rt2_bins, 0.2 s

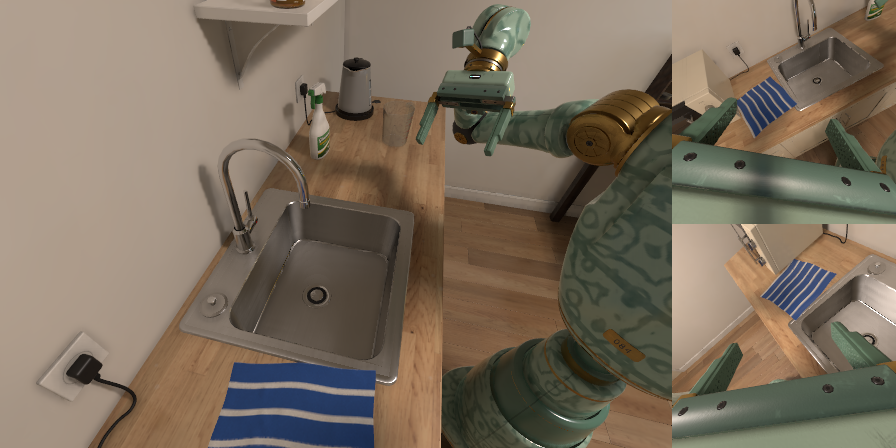R 283 -366 1318, 68 38 -62, 33 -92 -20, 110. L 360 56 1390, 41 -73 -55, -89 -19 -41, 110. Camera 708 -55 1605, -37 -60 -71, -86 51 1

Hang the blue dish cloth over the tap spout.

0 140 124 114 128 129 125 7 128 128 128 128 128 128 0
